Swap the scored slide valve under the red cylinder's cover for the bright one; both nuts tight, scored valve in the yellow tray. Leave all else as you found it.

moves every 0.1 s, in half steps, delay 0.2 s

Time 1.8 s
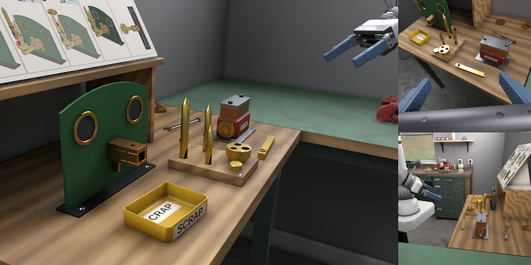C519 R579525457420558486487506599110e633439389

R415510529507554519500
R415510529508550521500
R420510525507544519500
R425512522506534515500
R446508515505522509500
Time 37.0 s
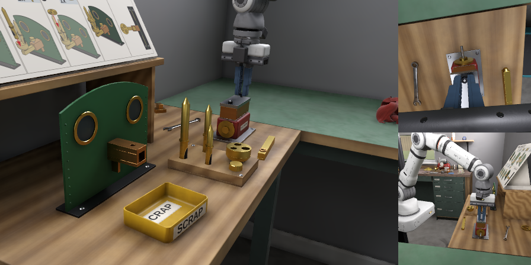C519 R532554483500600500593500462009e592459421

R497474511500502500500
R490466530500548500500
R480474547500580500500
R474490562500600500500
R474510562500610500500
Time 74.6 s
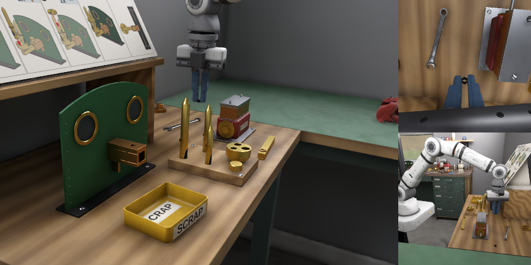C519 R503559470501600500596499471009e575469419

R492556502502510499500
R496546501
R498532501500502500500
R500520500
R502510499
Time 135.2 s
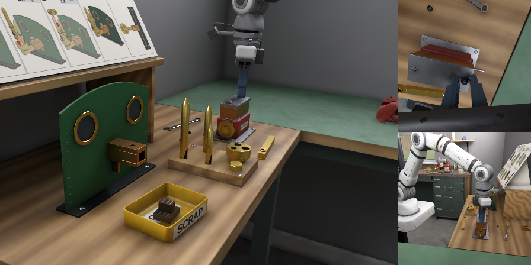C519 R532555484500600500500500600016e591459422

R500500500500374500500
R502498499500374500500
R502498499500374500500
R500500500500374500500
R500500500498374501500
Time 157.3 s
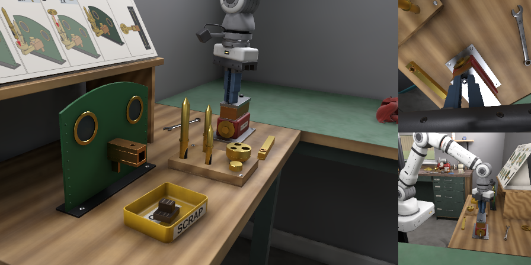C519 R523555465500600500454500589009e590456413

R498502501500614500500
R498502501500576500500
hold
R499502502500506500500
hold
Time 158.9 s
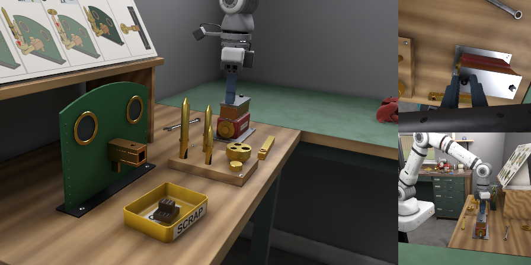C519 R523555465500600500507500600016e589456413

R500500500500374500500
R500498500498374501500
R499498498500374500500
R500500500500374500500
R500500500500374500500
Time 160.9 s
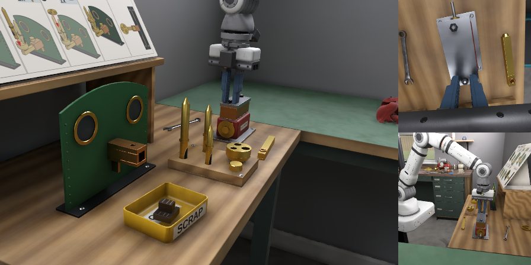C519 R523555465500600500591500459016e589456413

R500500500500484500500
hold
hold
R500500500500502500484
hold
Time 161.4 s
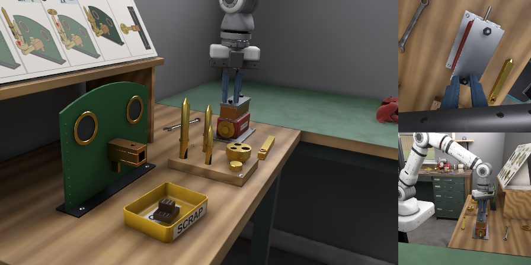C519 R523555465500600500600500503016e589456413

hold
hold
hold
hold
R499498498501508502500
R499498498501548502500
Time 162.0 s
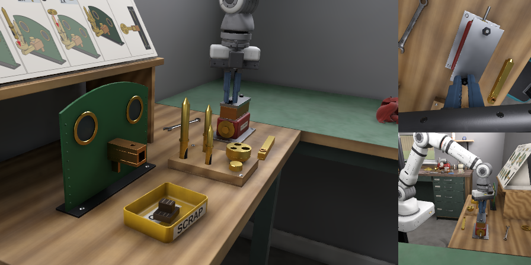C519 R523555465500600500600500502009e589456413

R499498498500592500500
R499498498498620501500
R499498498498626501500
R499498498500628500500
R499498498500628500500
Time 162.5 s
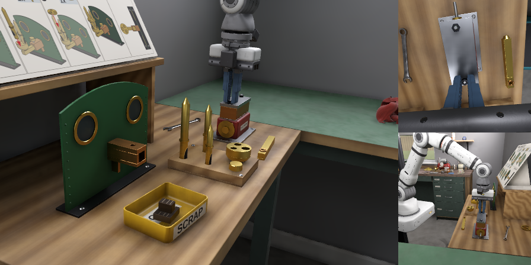C519 R523555465500600500582500443009e590456413

R499498498500628500500
R498498499500626500500
R498498501500626500500
R498498501500626500500
R498498501501626502500
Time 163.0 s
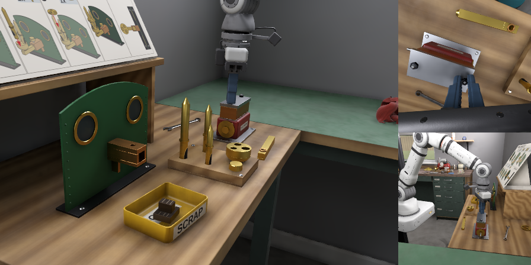C519 R523555465500600500487500401009e590456413

R498498501501626502500
R498498501500626500500
R499498502500626500500
R499498502500626500500
R501498502500626500500
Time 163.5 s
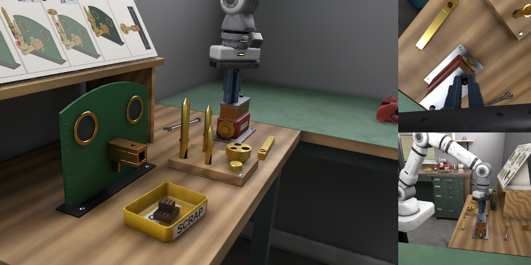C519 R523555465500600500406500466009e590456413

R501498502500626500500
R501498502500626500500
R501498502500626500500
R501498502500626500500
R502498501502626499500
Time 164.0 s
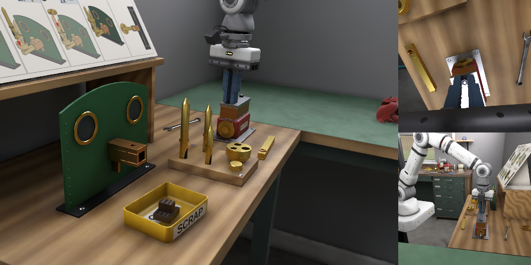C519 R523555465500600499426500568009e590456413

R502498501502626499500
R502498501499626498500
R502498499499618498500
R502498499500578500500
R502498499500532500500
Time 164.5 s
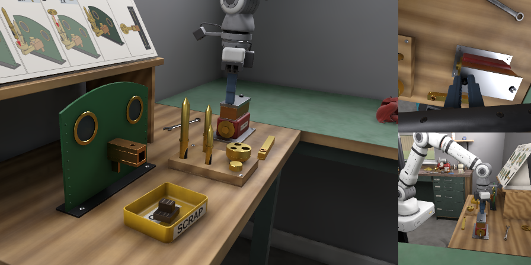C519 R523555465499600500526501597009e590456413

hold
hold
R502498499500500500510
R502498499500500500507
hold
hold
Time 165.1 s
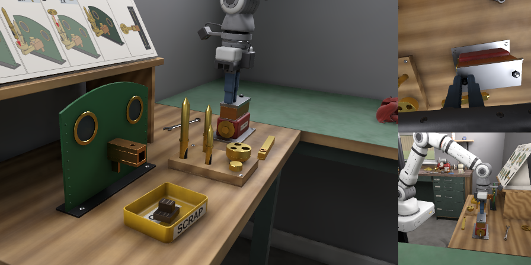C519 R523555465499600500548500588009e590456413

R500500500500492500500
R500500500500452500500
R500500500500406500500
R500500500500380500500
R500500500500374500500
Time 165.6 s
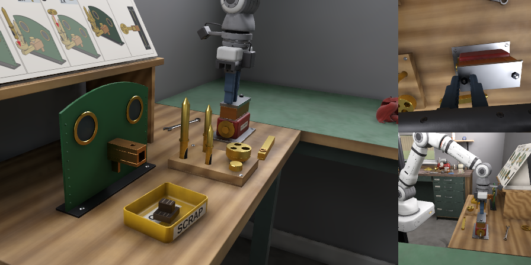C519 R523555465499600500537500593016e590456413

R500500500500374500500
R499500498500374500500
R499500498501374502500
R502500499501374502500
R502498501500374500500
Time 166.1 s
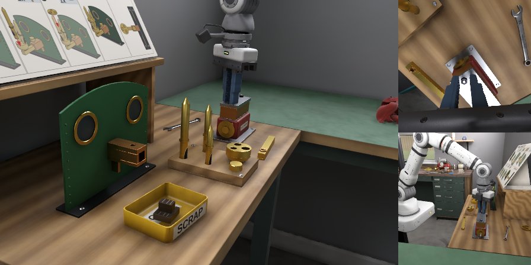C519 R523555465500600500437500577016e589456413

R500498500500374500500
R500500500500374500500
R500500500500374500500
R500500500500374500500
R500500500501374502500
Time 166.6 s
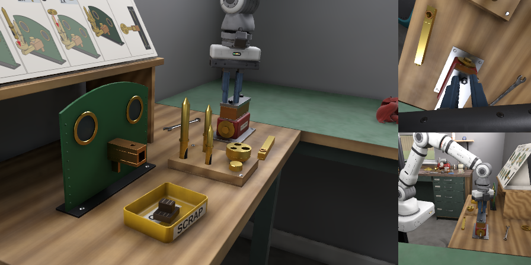C519 R523555465500600500402500479016e590456413

R502500499501374502500
R502498499500376500500
R500498500502374499500
R498500501500374500500
R500500500500374500500
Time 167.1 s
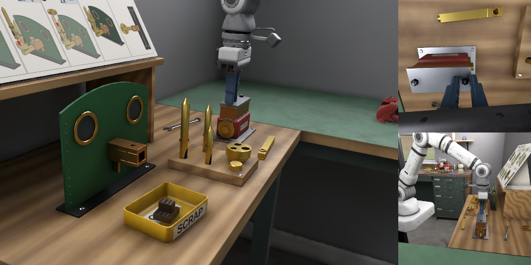C519 R523555465499600500473499404016e590456413

R500500500500374500500
R499500498501374502500
R499498498501374502500
R500500500501374502500
R501500502500382500500
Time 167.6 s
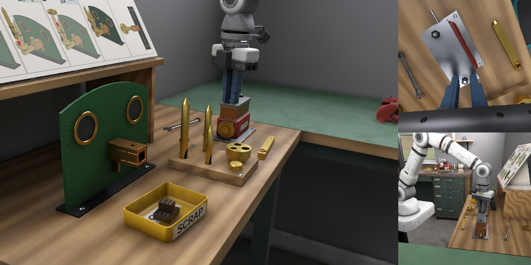C519 R523555465500600500573500432016e590456413

R502500499500424500500
R500498500500468500500
hold
R500500500
hold
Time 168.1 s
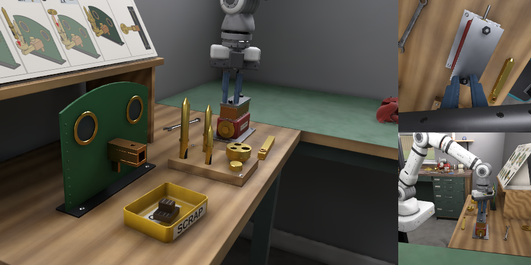C519 R523555465500600500600500503016e590456413

R502500499500500500484
hold
hold
hold
hold
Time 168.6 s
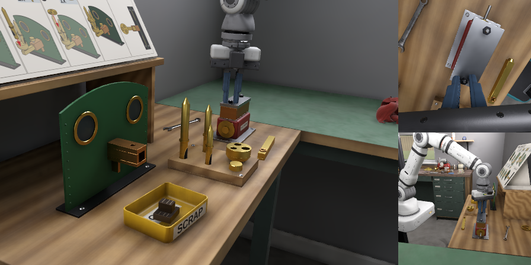C519 R523555465500600499600500503010e590456413

hold
R500500500502526499500
R500500500502572499500
R500500500502610499500
R500500500500624500500
R500500500500626500500
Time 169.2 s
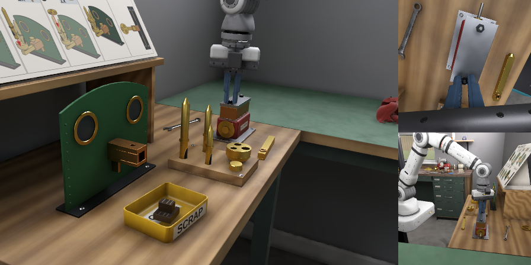C519 R523555465500600500598500482009e590456413

R500500500500626500500
R500500500500626500500
R500500500500626500500
R502500499500626500500
R502500499500626500500
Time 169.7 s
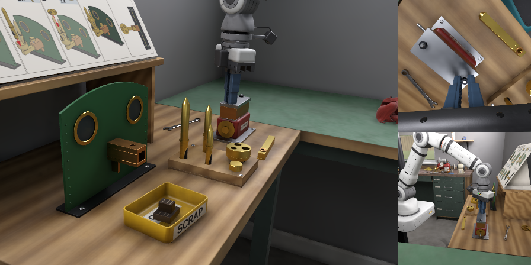C519 R523555465500600501530500405009e590456412

R502500499500626500500
R502500499500626500500
R500500500500626500500
R500500500500626500500
R500500500500626500500
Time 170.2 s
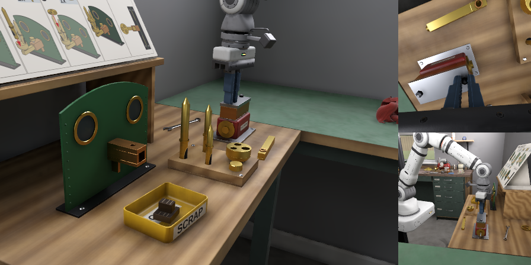C519 R523555465500600500429500429009e590456413

R500500500500626500500
R500500500500626500500
R500500500500626500500
R500500500501626502500
R500500500501626502500
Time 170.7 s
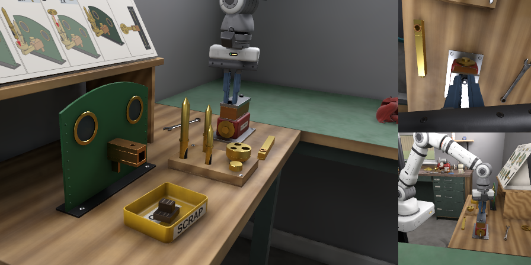C519 R523555465500600500405500530009e589456413

R500500500500626500500
R500500500500626500500
R500500500500624500500
R500500500500624500500
R500500500500600500500
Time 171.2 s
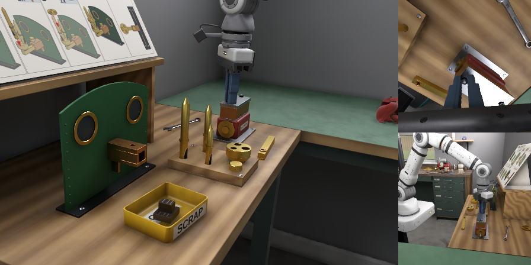C519 R523555465500600500483500599009e589456413

R500500500500554500500
hold
hold
hold
R500500500500500500510
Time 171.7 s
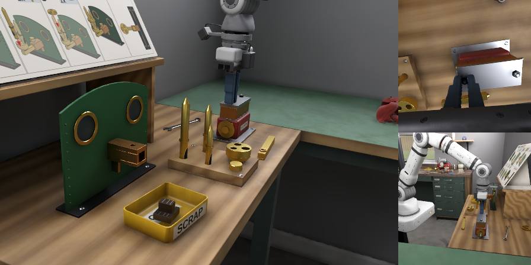C519 R523555465500600500548500588009e590456413

R500500500500500500507
hold
hold
R502498499500474500500
R502500499500428500500
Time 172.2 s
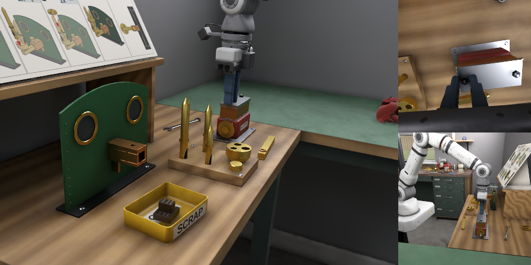C519 R523555465500600500548500588016e589456413

R500500500500390500500
R500500500500376500500
R500498500500374500500
R500498500500374500500
R500500500500374500500
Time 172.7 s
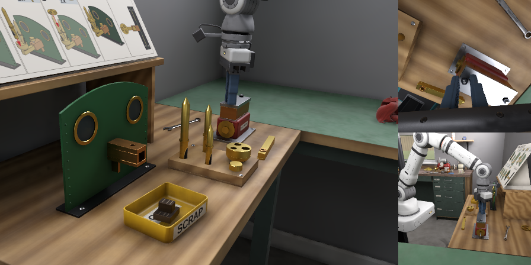C519 R523555465500600500475500597016e589456413

R500500500500374500500
R502500499500374500500
R500498500500376500500
R500500500500376500500
R500500500500374500500
